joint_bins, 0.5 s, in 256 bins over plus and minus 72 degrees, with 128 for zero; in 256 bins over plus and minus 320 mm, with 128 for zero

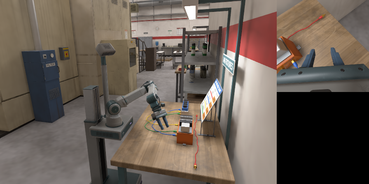R joints -39 67 -100 118 -87 -63 127, 555 -221 184, 48 -33 -81, -56 -83 0, 44. Torso joints 541. Base. Camera 730 -1430 800, -28 92 -28, 96 28 -3

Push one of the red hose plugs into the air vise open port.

128 128 128 128 127 128 129 101 128 130 128 130
